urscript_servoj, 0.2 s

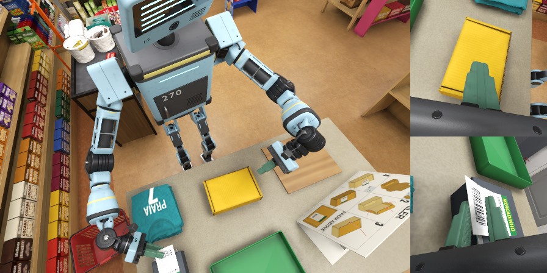R joints 49 40 -22 57 -71 58 -137, 624 -361 95, 59 71 -39, 62 -8 78, 19. L joints 74 29 -44 72 -80 85 -61, 561 121 232, -6 -77 -64, -100 8 1, 0. Torso joints 494. Base. Camera 719 -142 951, -48 17 -86, 45 89 -8
servoj([0.8506, 0.6900, -0.3890, 0.9896, -1.2352, 1.0110, -2.3890]) # right
rq_move(212) # right
servoj([1.2913, 0.5017, -0.7691, 1.2593, -1.3952, 1.4908, -1.0708]) # left
rq_move(255) # left
set_torso([0.494])
set_base([0.000, 0.000, 0.0000])

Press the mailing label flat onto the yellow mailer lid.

servoj([0.8508, 0.6890, -0.3890, 0.9878, -1.2350, 1.0113, -2.3902]) # right
rq_move(254) # left
set_base([0.000, 0.000, -0.0001])
